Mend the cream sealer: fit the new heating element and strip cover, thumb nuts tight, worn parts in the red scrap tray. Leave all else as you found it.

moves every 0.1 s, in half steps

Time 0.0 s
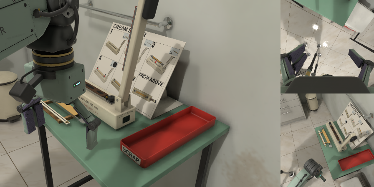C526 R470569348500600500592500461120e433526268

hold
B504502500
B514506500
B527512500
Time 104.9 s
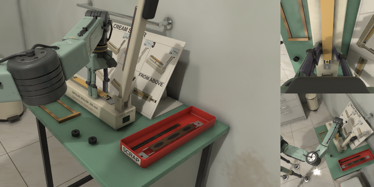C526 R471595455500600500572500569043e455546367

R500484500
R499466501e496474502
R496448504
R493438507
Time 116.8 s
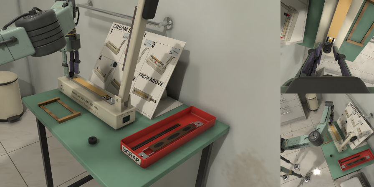C526 R436591491500600500464500407035e446533401

R500500500500392500500e504518501
R500502500500392500500
R500500500501392499500e504514501
R500500500500390500500
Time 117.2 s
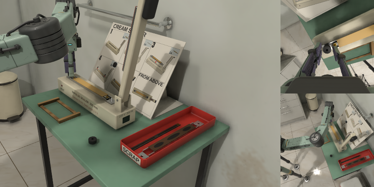C526 R436591491500600500543501410035e447537401

R500500500500390500500e503514503
R501500501500392500500
R500500500500390500500e502512504
R500500500501390499500
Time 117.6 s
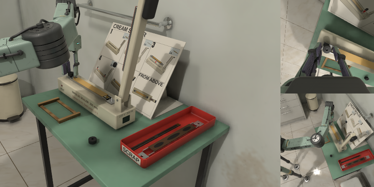C526 R436591491499600500592501461035e448540402

R500498500501390499500e501508501
R500500500499390499500
R499500501499390499500
R499500501500392500500e500510506
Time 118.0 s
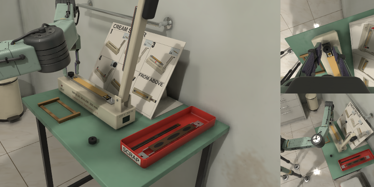C526 R436591491500600500586500552035e448543402

R500500500500392500500
R500500500500390500500e501508499
R500500500500390500500
R500498500500390500500e500506503
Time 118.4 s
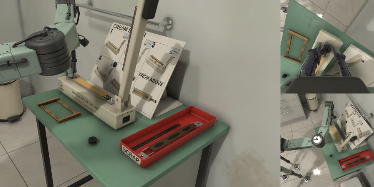C526 R436591491500600500520500598035e448545403

R499500501500392500500
R499500501500388500500e500504500
R500500500500392500500
R501498499500394500500
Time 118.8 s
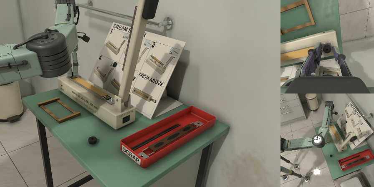C526 R436591491500600500442500581035e448547403

R500500500500390500500e501510499
R500500500500390500500
R500500500500398500477e500502500
R500500500500432500500
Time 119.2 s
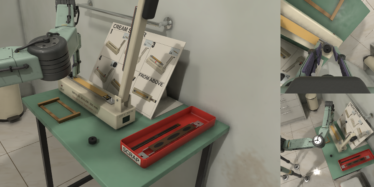C526 R436591491500600500401500515035e448548404

R500500500500476500500
R500500500500538500500
R503500500500586500500e500492497
R503500500500606500500
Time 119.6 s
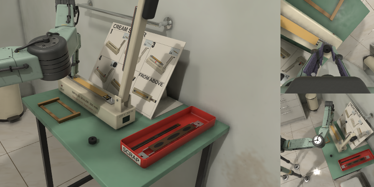C526 R436591491500600500403500523024e448548404

R503500500500612500500e500490497
R503500500500610500500
R503500500500612500500e500490497
R501500499499612499500
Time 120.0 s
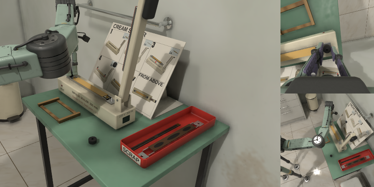C526 R436591491499600500460499591023e448546403

R501500499499612499500e499488499
R501500499500612500500
R501500499500610500500e500492497
R501500499500608500500
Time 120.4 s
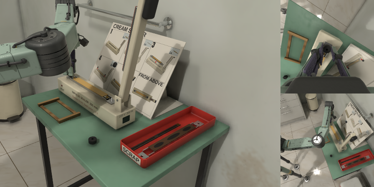C526 R436591491500600501542500591023e448545403

R501500499500608500500e499486499
R501500499499608501500
R501500499499610501500e498486496
R501500499500608500500
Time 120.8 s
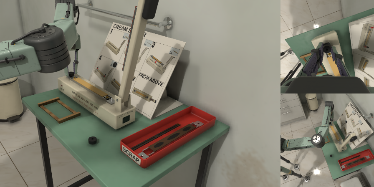C526 R436591491500600501595500532023e448542402

R500500500499612501500e497484497
R500500500499610501500
R500500500500610500500
R500500500500610500500e497486497
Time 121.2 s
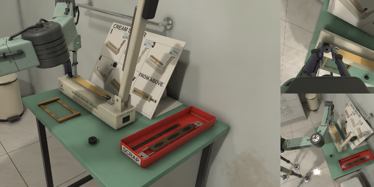C526 R436591491500600500587500451023e448540402

R500500500500608500500
R500500500500608500500e497484497
R500500500500610500500e496478496
R500500500500608500500
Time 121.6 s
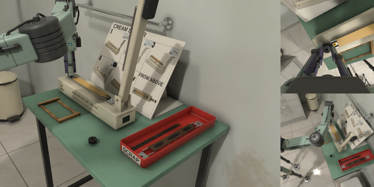C526 R436591491500600500523500403023e447535401

R500500500500610500500e496482496
R500500500500610500500
R500500500500608500500e494480497
R501500501500610500500
